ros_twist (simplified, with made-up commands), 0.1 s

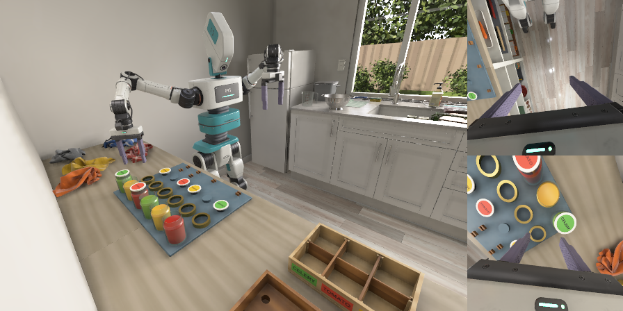R 139 -636 1004, 0 -1 -100, -66 -75 1, 78. L 471 22 1181, 0 0 -100, 0 100 0, 128. Base. Camera 1150 -922 1419, -67 62 -42, 70 71 -7

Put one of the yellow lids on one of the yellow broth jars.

right_twist: {linear: {x: 0.000, y: 0.231, z: -0.099}, angular: {x: 0.02, y: 0.02, z: 0.65}}
right_gripper: {position: 0.080}
left_twist: {linear: {x: 0.000, y: 0.000, z: 0.000}, angular: {x: 0.00, y: 0.00, z: 0.00}}
left_gripper: {position: 0.128}
cmd_vel: {linear: {x: 0.000, y: 0.000}, angular: {z: 0.00}}
